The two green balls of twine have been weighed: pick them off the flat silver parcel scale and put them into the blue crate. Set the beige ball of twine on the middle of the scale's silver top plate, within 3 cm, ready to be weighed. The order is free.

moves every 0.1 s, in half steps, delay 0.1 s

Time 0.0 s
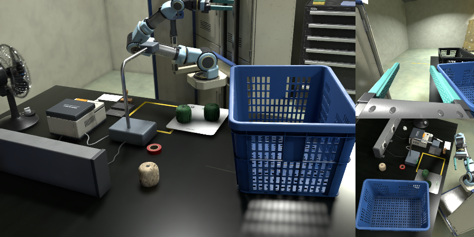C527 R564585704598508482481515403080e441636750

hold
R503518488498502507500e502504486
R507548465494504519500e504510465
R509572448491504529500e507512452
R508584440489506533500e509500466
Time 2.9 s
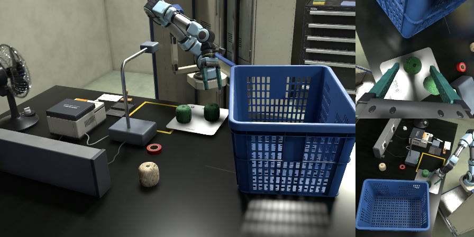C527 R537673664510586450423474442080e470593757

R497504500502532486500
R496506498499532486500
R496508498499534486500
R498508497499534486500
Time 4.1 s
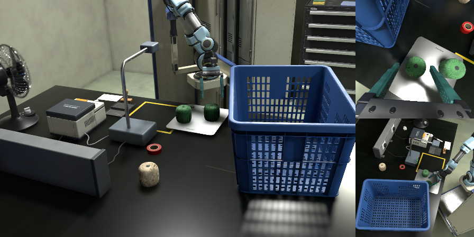C527 R535683661501585447400500499080e494578756

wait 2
R498524497
R494550492
R496558488
R497558490
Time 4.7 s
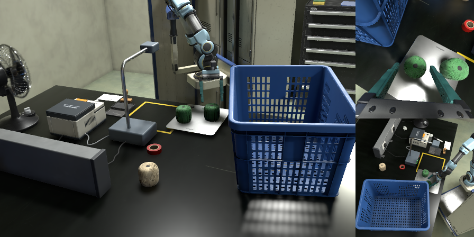C527 R535688660501585447400500499080e497578753

R498554491
R498546491
R500536493
R501528494
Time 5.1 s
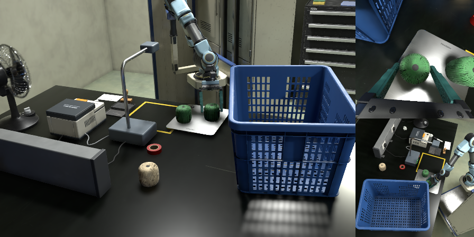C527 R534700658501585447400500499080e495582741

R500516497
hold
hold
R501498502500500500460
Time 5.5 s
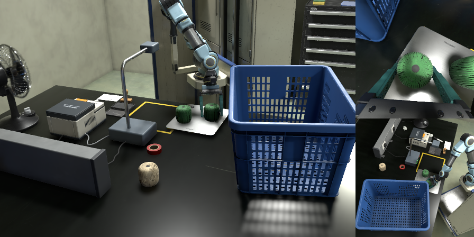C527 R534704657501585447400500499080e491585736

R500498500500500500460
R500498500500500500460
R500498500500500500490
R501498502500500500490
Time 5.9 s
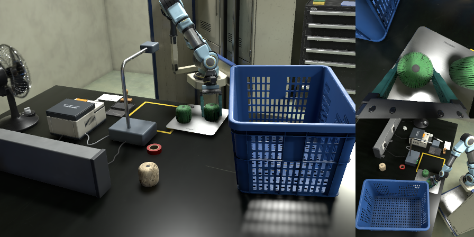C527 R534704657501585447400500499072e491585736

R501498502500500500490
hold
hold
hold
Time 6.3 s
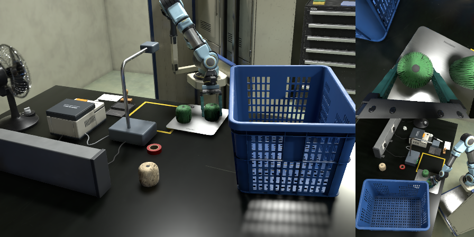C527 R535704657501585447400500499072e491585736

hold
hold
hold
R498496501
hold
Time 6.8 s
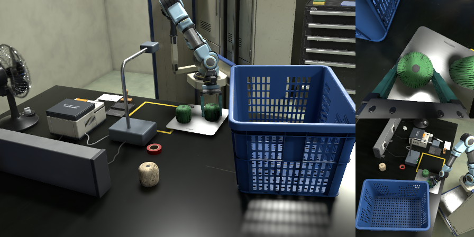C527 R534704657501585447400500499072e491585736

hold
hold
R500494500e499498498
R500484500e499488498
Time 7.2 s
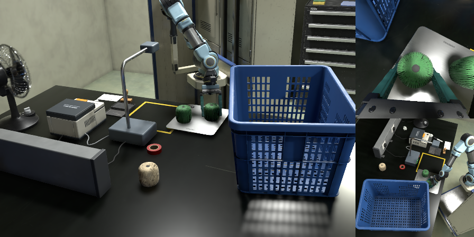C527 R534704657501585447400500499072e491585736

R501470502e499474498
R501458502e501460502
R498448501e509450508
R498444501e511448512
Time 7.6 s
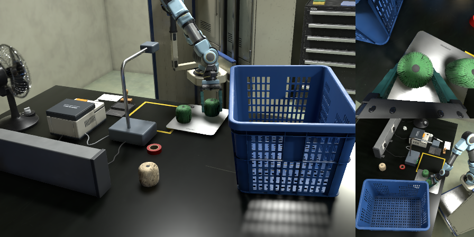C527 R534695657501585447400500499072e492577737

R500450500e505454504
R500456500e502458499
R500458500e499460498
R498458501e500460500
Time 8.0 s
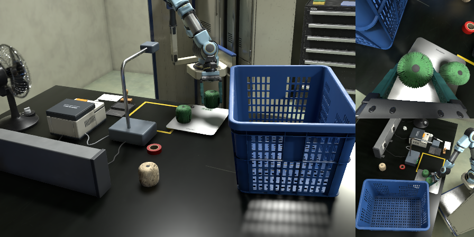C527 R534686657501585447400500499072e493569738

R500458500e499460498
R501456502e500458500
R501458502e499460498
R498468501e490468490
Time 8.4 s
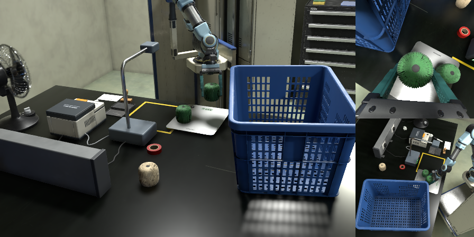C527 R535677657501585447400500499072e493560738

R498482501e488482487
Re494494492
hold
hold
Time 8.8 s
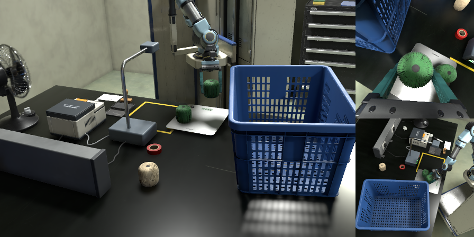C527 R534674657501585447400500499072e491555736

hold
hold
R492466479497502502500
R482434459494502505500
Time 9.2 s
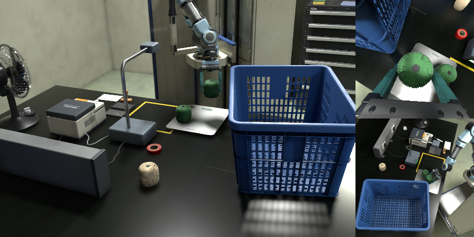C527 R534671655500585447400500499072e493554738

R479414448491502504500e537470543
R482408446492502503500e517482537
R490404443494502502500e503492525
R497402442495500504500e488502511
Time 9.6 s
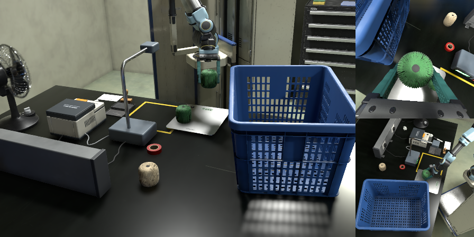C527 R530655645497582443400497501072e497550744

R508404447
R520406450500500500500
R535416447503500500500
R553430444504498499500
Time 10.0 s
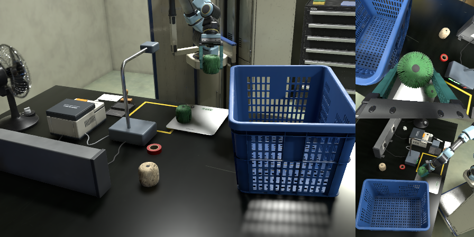C527 R533635633496582442400496501072e494551744

R568448440506500498500
R578464440506500498500
R588482440504500499500
R590498441504502499500
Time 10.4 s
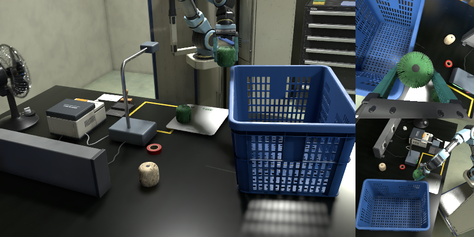C527 R549625620497584446400497500072e498556729

R588514440506502498500
R583528441506502498500
R573548444504504499500
R560566446504506499500
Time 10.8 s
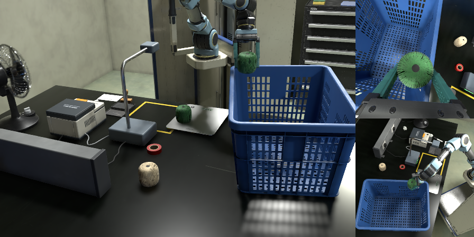C527 R568629607497587451400498502072e510564709

R545580449503506498500
R532590456502506499500
R523594461502508499500
R517598463503510500500
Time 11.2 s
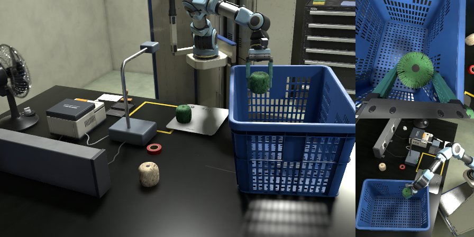C527 R577648596496588454400499507072e520577693

R511600464503514500500
R506600468500516500500
R500600470499518498500
R495600474499520498500
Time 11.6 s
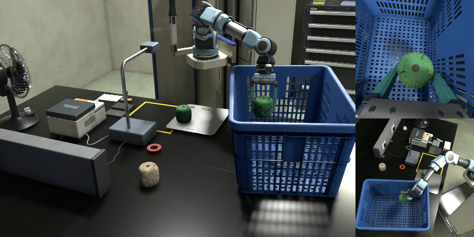C527 R579673588490589456402499519072e529594681

R493598478500520500500
R494590482500518500500
R495580486500512500500
R494566492500508500500
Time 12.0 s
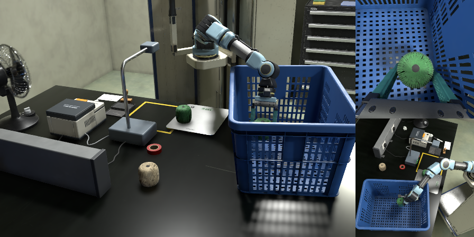C527 R578691583485590458405499531072e534604677

R498552497
R498540501499502498500
R498520501
R500504500
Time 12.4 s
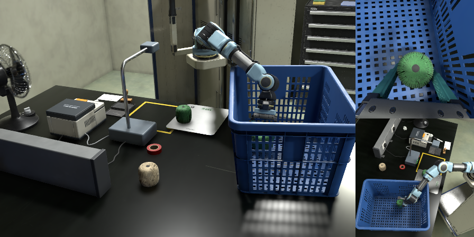C527 R578703583485590458406500534072e536612674

hold
hold
R502502523508506501500
R507508542516512501500
R509508543517512500500
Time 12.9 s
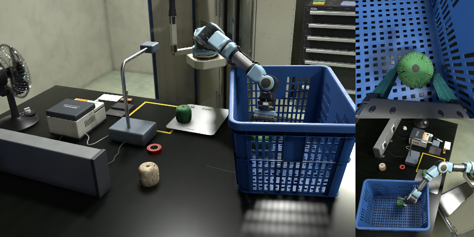C527 R578703584484591461407499536072e536612674

R506506535514510499500
R504502522
hold
R500498503502500499500
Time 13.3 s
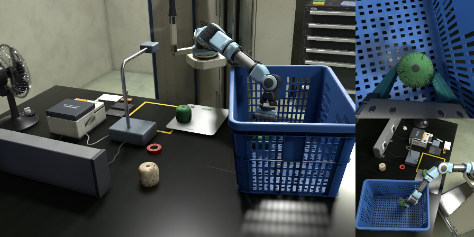C527 R579705591481594471409495542072e537613674

R500498500
hold
hold
R498498501498500501510
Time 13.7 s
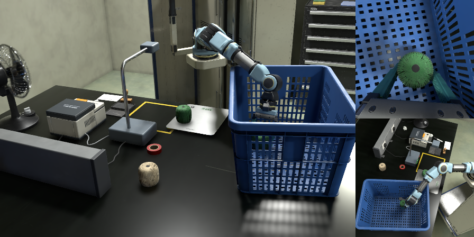C527 R579705591482594472409495542072e537613674

hold
R501498502500500500500
hold
R500492503
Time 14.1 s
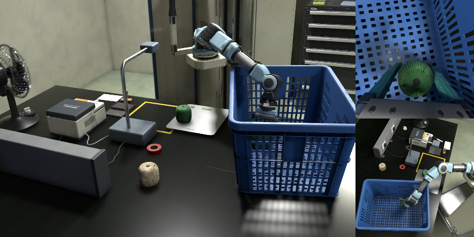C527 R579705591482594471409495542080e537613674

R501464504
R503430508498498501500
R506406511498496501500
R506396515496494501500
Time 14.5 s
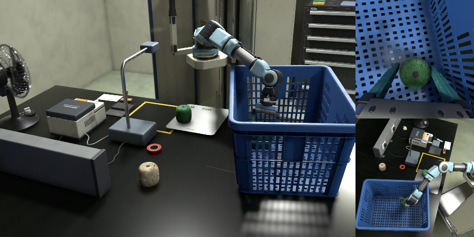C527 R580698592481594471409495541080e537608675

R505392516492488503500
R501394519491486504500
R501394522490486503500
R495394524488486504500
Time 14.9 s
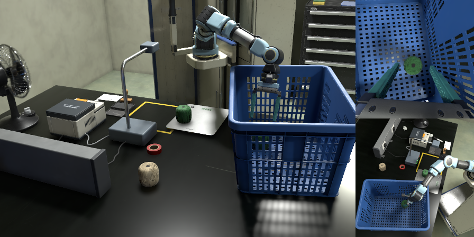C527 R581675596482592464406495534080e533593682

R493396528488488504500
R490398530488492501500e473436547
R487398532488496501500
R476402535488498501500
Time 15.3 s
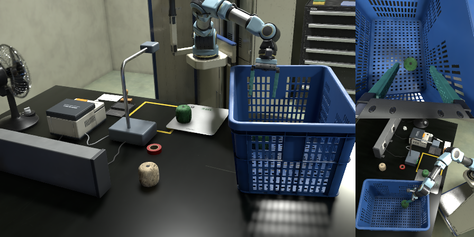C527 R579650602484587454404496526080e526574695

R464410542490498500500
R447422546491498502500
R432440550491500502500
R421458551491502502500
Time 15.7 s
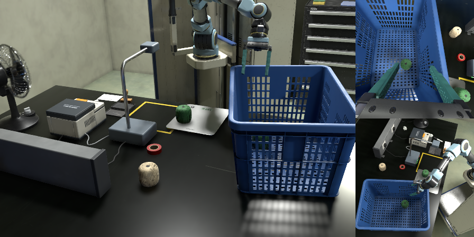C527 R570632611484583446403497525080e518560711

R412474553494502502500
R409486552496502501500
R409498552496502501500e471464586
R409510552496502501500
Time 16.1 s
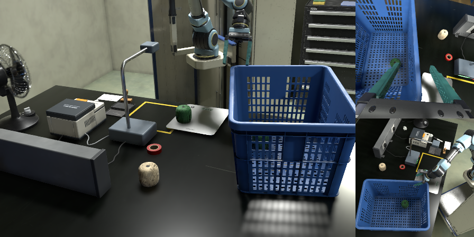C527 R553628621482580443404498526080e513552726

R414526551494502499500
R421538551494502499500
R426550552
R432560550499502498500
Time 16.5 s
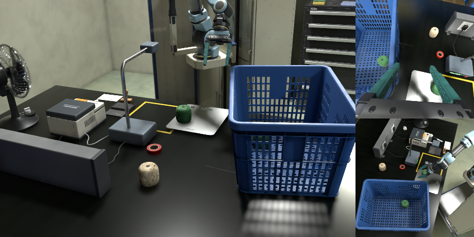C527 R534633632482578440404499528080e511545743

R438566551
R442570553502500499500
R443572554506500498500
R446574555508500497500e475506496
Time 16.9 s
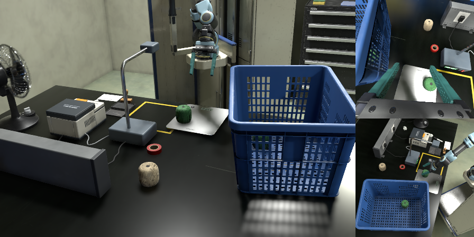C527 R519650645483578440404500528080e513543750

R450576554509500498500e458512491
R452578553509500498500e442520486
R454580549509500498500e424530482
R459580543506500498500
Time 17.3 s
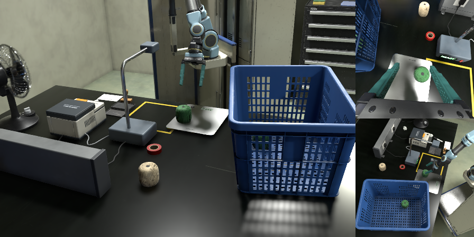C527 R508667656484582445404500528080e500548747

R469576528504502499500
R478566514504502499500
R491540504503500500500
R496512501
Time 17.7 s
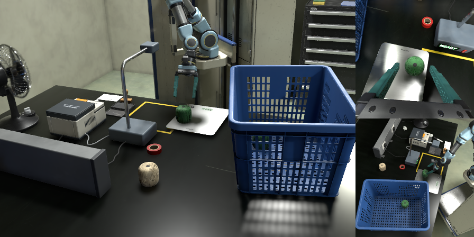C527 R502681661485584448404500529080e486556742

hold
hold
R500522493
R499548488
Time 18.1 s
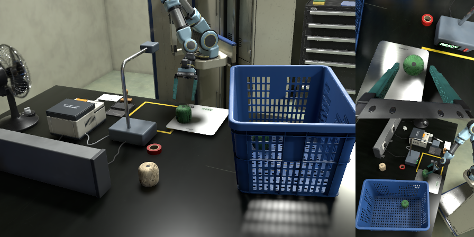C527 R502683661484584448404500528080e482560739

R498560487
R498558487
R498552487
R497544490
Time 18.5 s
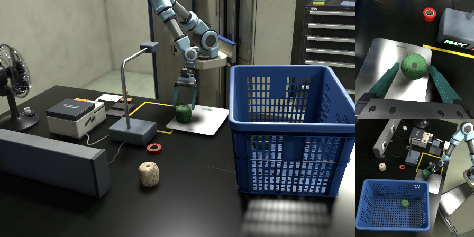C527 R501694658485584448404500528080e473570731

R497534492
R498528494
R498514497
hold
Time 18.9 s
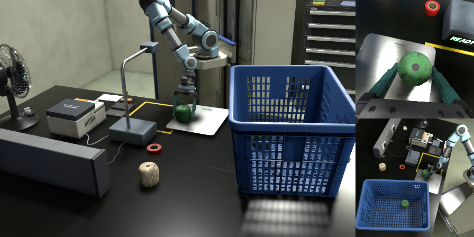C527 R500703656485584448404500528080e467580725

hold
R501498502500500500460
R501500502500500500460
R500500500500500500460
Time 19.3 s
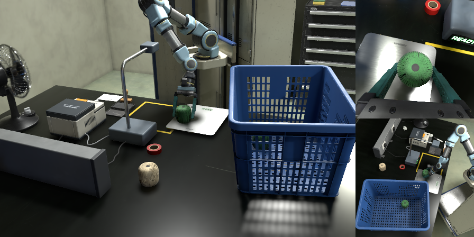C527 R500703656485584448404500528075e467580725

R500498500500500500460
R500498500500500500490
R500498500500500500490
R500486500500500500490
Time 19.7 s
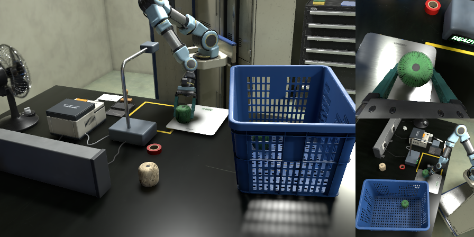C527 R500703656485584448404500528071e467580725

R500462500
R501438502
R501424502
R501438502
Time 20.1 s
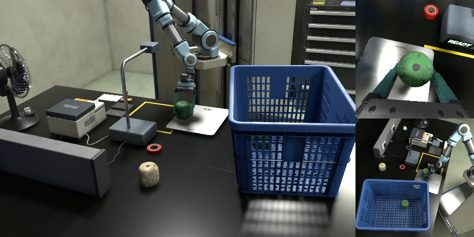C527 R500696656485584448404500528071e472572729

R502468499
hold
hold
hold
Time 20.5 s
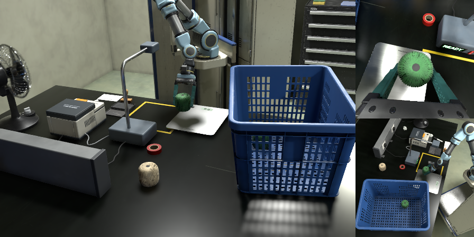C527 R501688656485584448404500528071e479564734

R500498503
R502494499
R514470485498500501500
R527442470497502502500
R537424460496502505500e570452508
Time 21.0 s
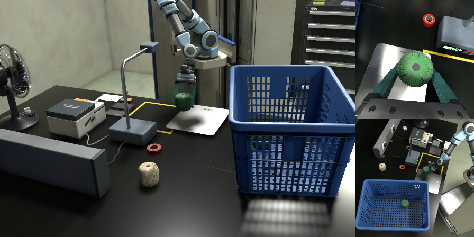C527 R502686654484584448404500528071e481562734

R542416456496500505500
R544412455495498504500
R547412455494496502500
R548412457496494501500
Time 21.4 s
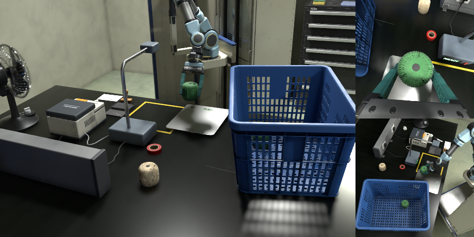C527 R510669645481582446404497529071e497552737

R550412460498494501500e530482520
R553414464499492498500
R552416466499488498500
R556414468500484497500
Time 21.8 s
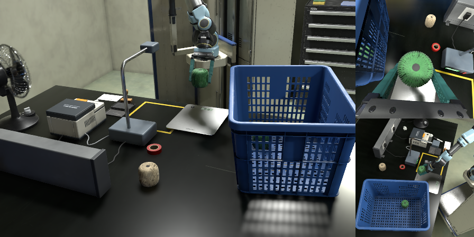C527 R521650636484581443403498524071e505548741

R560416470502482496500
R567424473504482495500
R576434471505480496500
R586448471508480497500
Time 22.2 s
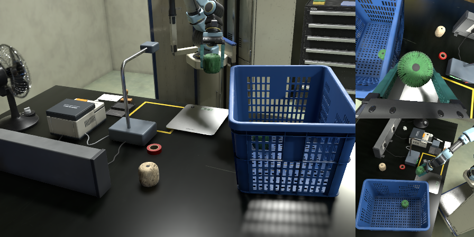C527 R535633630493582443401500512071e502549741

R593462471510480497500
R600484473513480498500
R601506475514482499500
R595530477517484503500
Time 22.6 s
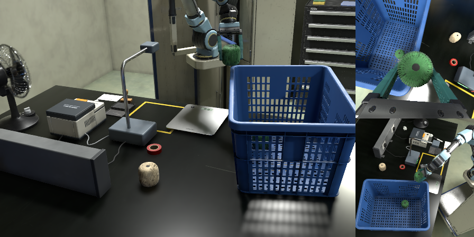C527 R555624624503586450400501497071e502554728

R590548481518486501500
R580564483518488501500
R569576486520490503500
R557586490520492503500
